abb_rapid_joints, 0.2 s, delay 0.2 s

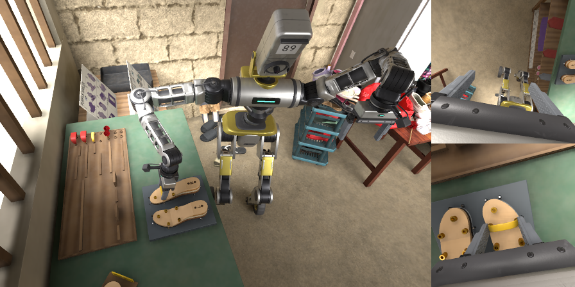R joints 73 82 -90 115 -113 81 111, 361 -427 837, 6 -24 -97, -96 -26 1, 58. L joints 155 33 -131 80 139 -103 33, 412 231 1230, 0 0 -100, 0 -100 0, 110. Torso joints 377. Base. Camera 983 -289 1787, -69 7 -72, 4 100 6
T_ROB_R: MoveAbsJ [73.2,82.4,-90.1,114.7,-112.8,81.0,110.9], vmax, fine, tool0;
T_ROB_R: g_MoveTo 57.9;
T_ROB_L: MoveAbsJ [154.8,32.7,-130.9,79.6,138.8,-103.0,32.9], vmax, fine, tool0;
T_ROB_L: g_MoveTo 110.0;
Set_torso [376.8];
Set_base [0.0,0.0,0.0];

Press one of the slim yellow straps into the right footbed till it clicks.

T_ROB_R: MoveAbsJ [73.0,82.3,-90.2,114.9,-113.0,80.9,111.2], vmax, fine, tool0;
T_ROB_R: g_MoveTo 69.9;
T_ROB_L: MoveAbsJ [154.8,32.8,-130.9,79.8,138.8,-103.0,32.9], vmax, fine, tool0;
